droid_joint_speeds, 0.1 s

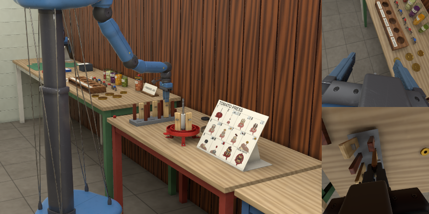R joints 11 28 55 0 -83 14, 582 -316 906, 0 0 -100, -43 -90 0, 11. L joints 38 8 129 0 -95 0, 461 512 1195, 53 41 -74, 62 -79 0, 94. Torso joints 845. Base. Camera -2069 -2100 1673, 80 55 -25, 57 -82 0

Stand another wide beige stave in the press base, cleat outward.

[0.12, -0.11, 0.48, 0.00, -0.36, -0.21, 1.00, -0.01, 0.00, 0.00, -0.01, 0.00, 0.01, 0.00, 0.000, 0.000, 0.000, 0.00]
